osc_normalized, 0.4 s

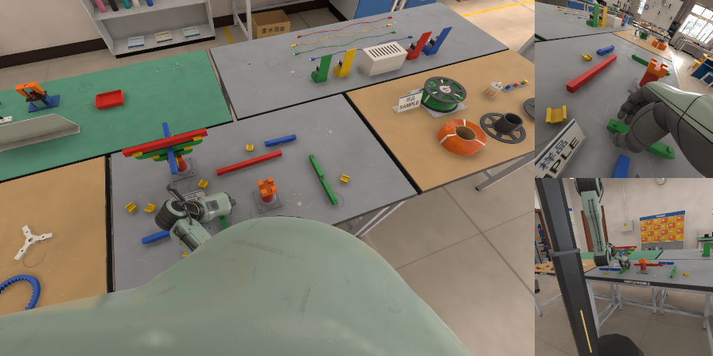R 416 259 31, 21 15 -97, 54 -84 -1, 29, tips 19 32 149, 31 81 150, 8 80 150, -14 48 80. Base. Head 10 60. Camera 96 12 870, 49 9 -87, 17 -98 0

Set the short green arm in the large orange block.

[0.005, -0.001, -0.036, 0.000, 0.000, 0.000, 0.77, 0.001, 0.033, 0.000, 0.000, -0.031, 0.000, 0.000, -0.033, 0.000, 0.000, 0.000, 0.000, 0.000, 0.000, 0.000, 0.000, 0.000]
